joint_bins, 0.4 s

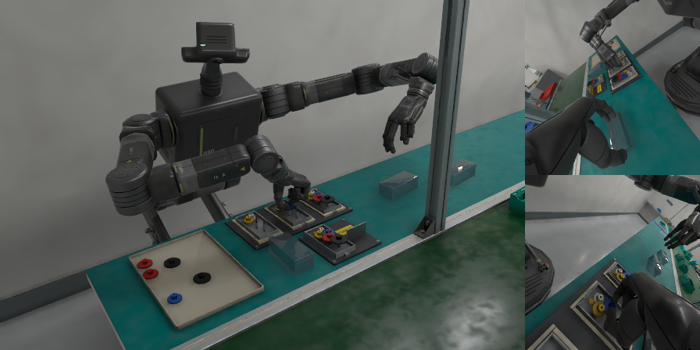R joints 107 28 -83 103 107 -63 -30, 461 29 21, 0 0 -100, -21 98 0, 1, tips 17 34 106, 19 56 107, 6 45 63, -10 43 56, -22 42 51. L joints 127 73 -90 86 128 -91 -62, 502 380 121, 0 0 -100, -17 99 0, 59, tips 15 -10 125, 24 -84 125, 6 -84 125, -10 -40 66, -21 -39 60. Torso joints 90. Base. Camera 1400 -604 661, -78 46 -43, 54 84 -7

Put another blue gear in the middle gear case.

128 128 128 128 128 128 128 16 128 124 128 128 132 129 128 128 128 128 128 128 128 128 128 128 128 128 128 128 128 128 159 128 128 128 128 128 128 128 128 128 128 128 128 128 128 128 128 128 128 128
